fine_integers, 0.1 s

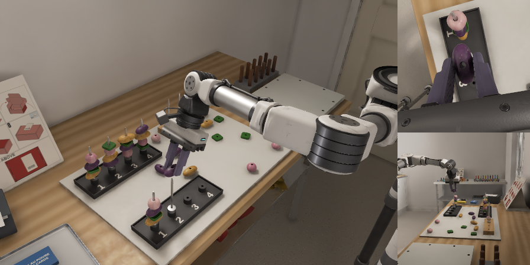R 681 302 1007, 9 41 -91, 97 -23 0, 24. Base. Camera 304 924 1643, 36 -73 -58, -88 -47 5
68052,30226,100723,-22200,-17565,-4860,2415,0,0,0

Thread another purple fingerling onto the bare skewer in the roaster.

68124,30798,100525,-22002,-17772,-4928,2138,2,11,0
